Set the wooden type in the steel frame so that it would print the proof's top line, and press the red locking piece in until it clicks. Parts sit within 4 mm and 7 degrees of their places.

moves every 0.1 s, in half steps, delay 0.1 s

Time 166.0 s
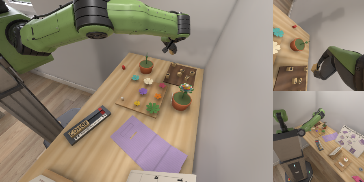C548 R543590404544586526449500586011t515529624i515566625m506544565r490542557e474527345

R450506529477480517500
R459506521480484514500
R469504517485490512500
R480504510491494507500
R490502503
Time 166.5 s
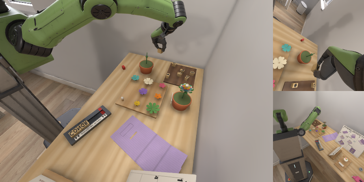C548 R531592410529595515436507577011t515529624i515566625m506544565r490542557e475522356

hold
hold
Rt499506499
B500500501
B500500503
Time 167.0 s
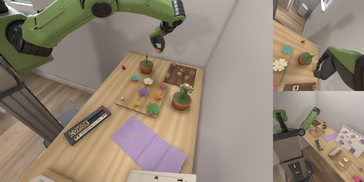C548 R530593410528595515436507576011t515529624i515566625m506544565r490542557e475522356

B500500504
B499500503
B494500502
B486500502
B477500502
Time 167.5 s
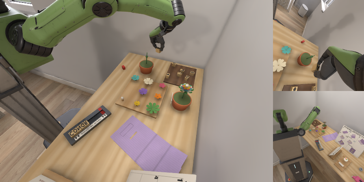C548 R530593411528595515435507576011t514529624i515566625m506544565r490542557e474522356

Rt502507498i501493498 B469500503
B462500504
B455500505
B449500505
B443500506
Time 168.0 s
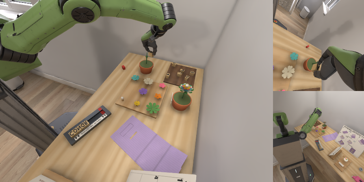C548 R517593400527595515434507575011t515529624i515566625m506544565r490542557e463522345

B439500507
B435500508
B432499508
B430499508
B429499507
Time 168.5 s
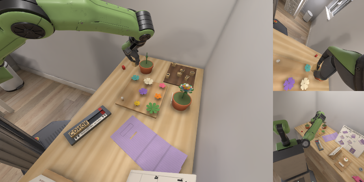C548 R492593377527595516432507573011t515529624i515566625m506544565r490542557e437522317

B429500506
B431500507
B433500508
B437499508
B440499507
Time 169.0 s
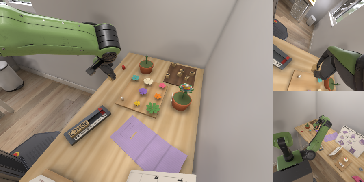C548 R467593351527595517430507571011t515529624i515566625m506544565r490542557e414522291

B445500505
B451500504
B457500505
B464500505
B472500503
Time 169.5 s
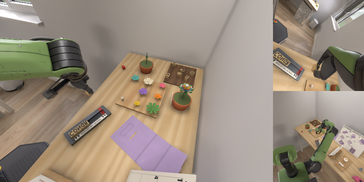C548 R451592334526595518429507570011t515529624i515566625m506544565r490542557e401522275

B480500502
B489500501
hold
hold
hold
